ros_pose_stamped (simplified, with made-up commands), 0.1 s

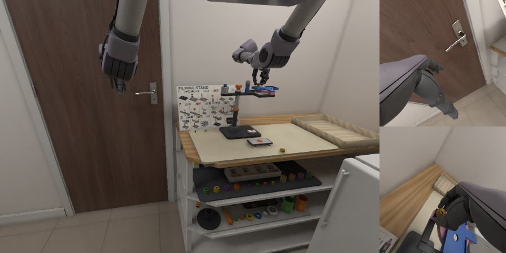R 582 -380 304, 0 0 -100, 1 -100 0, 20, tips 15 27 124, 22 62 125, 5 63 125, -12 43 56, -28 40 51. L 593 425 272, 0 0 -100, -100 0 0, 96, tips 15 12 123, 26 -105 124, 5 -106 125, -16 -106 122, -40 -102 103. Base. Camera -417 247 471, 91 -18 -38, -19 -98 1
right_pose: {position: {x: 0.5823, y: -0.3802, z: 0.3042}, orientation: {x: -1.000, y: -0.007, z: 0.001, w: 0.001}}
right_gripper: {position: 0.0203}
right_thumb: {thumb_x: 0.0151, thumb_y: 0.0273, thumb_z: 0.1243}
right_index: {index_x: 0.0218, index_y: 0.0624, index_z: 0.1255}
right_middle: {middle_x: 0.0050, middle_y: 0.0627, middle_z: 0.1251}
right_ring: {ring_x: -0.0118, ring_y: 0.0427, ring_z: 0.0556}
right_little: {little_x: -0.0277, little_y: 0.0402, little_z: 0.0507}
left_pose: {position: {x: 0.5925, y: 0.4245, z: 0.2723}, orientation: {x: 0.707, y: -0.707, z: 0.000, w: 0.000}}
left_gripper: {position: 0.0960}
left_thumb: {thumb_x: 0.0150, thumb_y: 0.0120, thumb_z: 0.1231}
left_index: {index_x: 0.0259, index_y: -0.1054, index_z: 0.1244}
left_middle: {middle_x: 0.0050, middle_y: -0.1062, middle_z: 0.1253}
left_ring: {ring_x: -0.0161, ring_y: -0.1064, ring_z: 0.1217}
left_little: {little_x: -0.0397, little_y: -0.1020, little_z: 0.1032}
base: {forward: 0.0000, left: 0.0000, turn_left: 0.000}

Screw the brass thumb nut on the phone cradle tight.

right_pose: {position: {x: 0.5817, y: -0.3795, z: 0.3042}, orientation: {x: -0.972, y: -0.236, z: 0.002, w: 0.001}}
right_gripper: {position: 0.0217}
right_thumb: {thumb_x: 0.0151, thumb_y: 0.0263, thumb_z: 0.1243}
right_index: {index_x: 0.0218, index_y: 0.0634, index_z: 0.1255}
right_middle: {middle_x: 0.0050, middle_y: 0.0637, middle_z: 0.1251}
right_ring: {ring_x: -0.0116, ring_y: 0.0419, ring_z: 0.0563}
right_little: {little_x: -0.0274, little_y: 0.0395, little_z: 0.0515}
left_pose: {position: {x: 0.5924, y: 0.4245, z: 0.2721}, orientation: {x: 0.707, y: -0.707, z: 0.000, w: 0.000}}
base: {forward: 0.0000, left: -0.0001, turn_left: 0.000}
